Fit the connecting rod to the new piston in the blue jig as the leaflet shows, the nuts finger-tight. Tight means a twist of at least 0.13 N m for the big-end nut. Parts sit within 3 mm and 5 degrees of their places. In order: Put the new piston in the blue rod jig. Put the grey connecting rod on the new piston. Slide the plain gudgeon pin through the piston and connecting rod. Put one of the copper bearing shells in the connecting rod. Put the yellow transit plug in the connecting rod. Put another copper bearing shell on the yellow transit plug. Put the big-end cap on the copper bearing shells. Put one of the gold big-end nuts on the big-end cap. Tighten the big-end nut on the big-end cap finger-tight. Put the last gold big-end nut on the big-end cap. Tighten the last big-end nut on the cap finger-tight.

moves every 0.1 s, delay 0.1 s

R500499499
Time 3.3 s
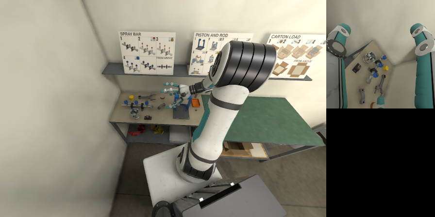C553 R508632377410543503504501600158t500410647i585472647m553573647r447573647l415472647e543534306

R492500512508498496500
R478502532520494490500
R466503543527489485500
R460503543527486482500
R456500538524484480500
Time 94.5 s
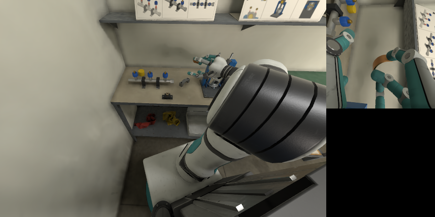C553 R553574392445503583564437544068t500419647i532488648m494493630r478528649l425476647e529528270

R509494501506505500500
R501499501
hold
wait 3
R499500500
hold
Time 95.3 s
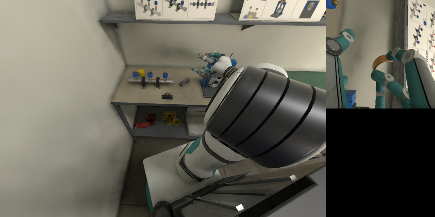C553 R555572392448499586565435538068t500419647i532488648m494493630r478528649l425476647e528528270

hold
hold
R501501500
R501507500e502507502
R500515500e501515502
R500522500e502520502
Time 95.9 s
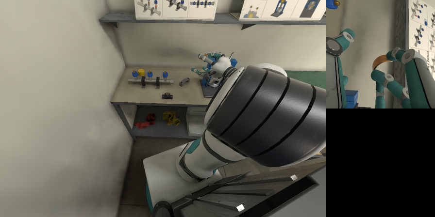C553 R555573393448499586565435538068t500419647i532488648m494493630r478528649l425476647e529528270

R500523500501500500500e502520503
R500523500e502520503
R500521500e501520501
R500519500e500520500
R500518500e500520500
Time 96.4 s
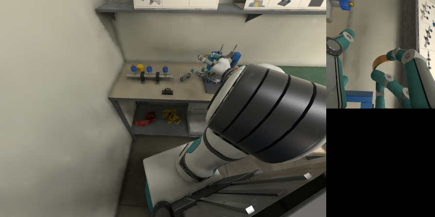C553 R555574393448498586565434538068t500419647i532488648m494493630r478528649l425476647e529527271

R500518500e500520500
R500519500e500520500
R500517500e499520499
R501512500e498519497
hold
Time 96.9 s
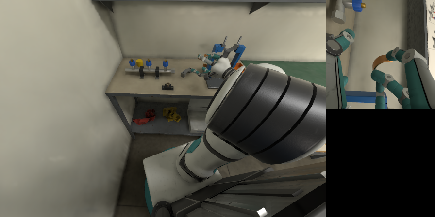C553 R555573393448498586565434538068t500419647i532488648m494493630r478528649l425476647e529526271

hold
R500499499
hold
R500500500
R506499501502502500500
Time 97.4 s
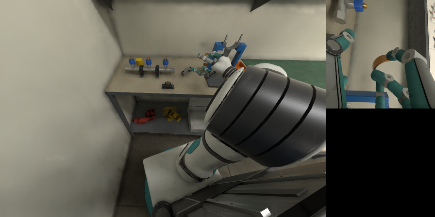C553 R555572392448498586565434538068t500419647i532488648m494493630r478528649l425476647e529528270

R524495504508508500500
R540493506513515499500
R547493507516520498500
R546493506516523496500
R546492503515525495500
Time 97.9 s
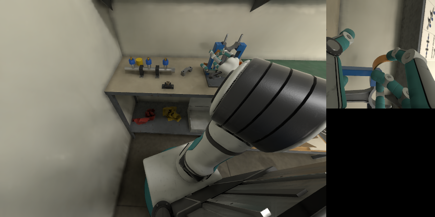C553 R575569396473479594568427504068t500419647i532488648m494493630r478528649l425476647e533527274

R544489502514525494500
R541485506512523494500
R533485509509518495500
R518491506504510497500
R506497502501504499500
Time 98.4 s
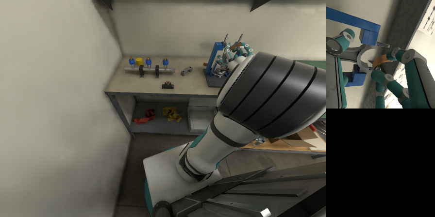C553 R594562398502463593556424469068t500419647i532488648m494493630r478528649l425476647e536527278

hold
hold
Rm499499498
hold
hold
hold
Rm500499500
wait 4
R500500507501500501500
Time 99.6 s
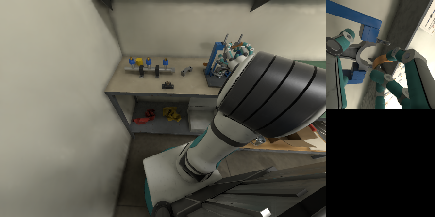C553 R594562398503463593556424468069t500419647i532488648m494491628r478528649l425476647e536527278

R500500514501500502500
R500501517500500502500
R500500516500500502500
R500501516500500502500
R501501515
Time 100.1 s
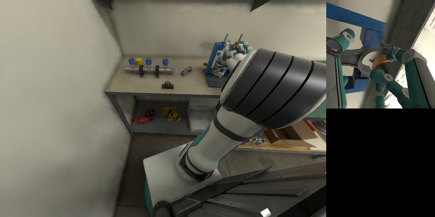C553 R594562406504462593558426467069t500419647i532488648m494491628r478528649l425476647e540528283

R500502511500500501500
R500502507
hold
hold
hold
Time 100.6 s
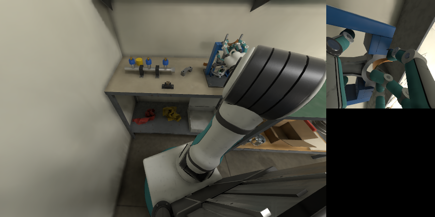C553 R594563410505462593559427467069t500419647i532487648m494491628r479528649l425476647e541528286

Ri510497500r494509500
Rr494508500
hold
Ri511496500r493509500
Ri506498499r497504499
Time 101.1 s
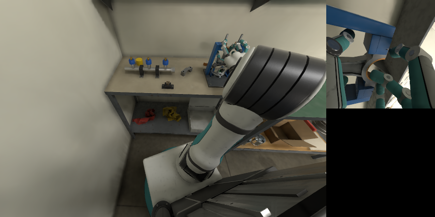C553 R594563410505462593559427467076t500419647i542485648m494491628r473536649l425476647e541528286

Ri503500499r499502499
Rr501499499
Ri500502499r501499499
Rr501500499
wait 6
R501500501
R501500502500501500500
hold
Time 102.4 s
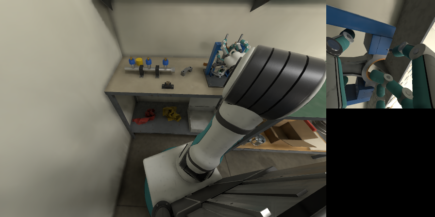C553 R594563411505462593559427467077t500419647i545486647m494491628r472538647l425476647e541529286

hold
R500499500
hold
R500498500
R500495498500500498500
R500492496500500497500
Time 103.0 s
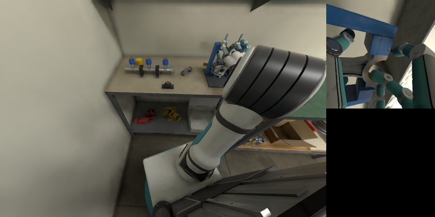C553 R594563411505462593558426467077t500419647i545486647m494491628r472538647l425476647e541528286

R500493497
hold
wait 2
Ri491503501r505492501
hold
Ri491503501r506492501
